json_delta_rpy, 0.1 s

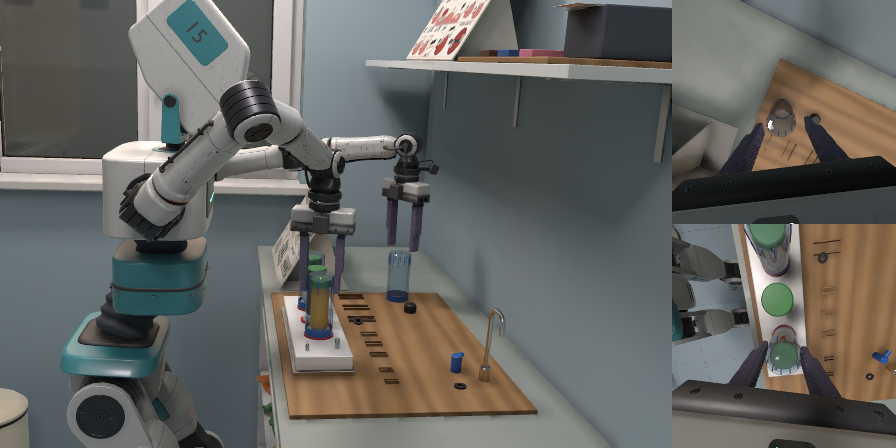R 385 -153 161, 0 0 -100, 98 -22 0, 58. L 629 214 164, 0 0 -100, 55 -83 0, 73. Base. Camera 252 -1618 619, 11 97 -22, 99 -10 5

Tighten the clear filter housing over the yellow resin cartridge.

{"right": {"position": {"x": -0.1, "y": 0.5, "z": -0.1}, "rotation": {"roll": 0.0, "pitch": 0.2, "yaw": -6.8}, "grip": 0.41}}
